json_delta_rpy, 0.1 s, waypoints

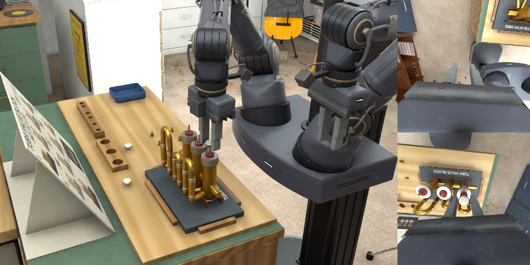R 422 171 1049, 0 0 -100, -17 99 0, 31. L 267 378 1124, -1 0 -100, 0 -100 0, 29. Base. Camera 856 996 1583, -39 -79 -48, -90 44 1

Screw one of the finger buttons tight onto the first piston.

{"right": {"position": {"x": -0.4, "y": -0.7, "z": 0.0}, "rotation": {"roll": 0.0, "pitch": 0.1, "yaw": 6.5}, "grip": 0.15}, "left": {"rotation": {"roll": 0.1, "pitch": -0.2, "yaw": 0.0}}}
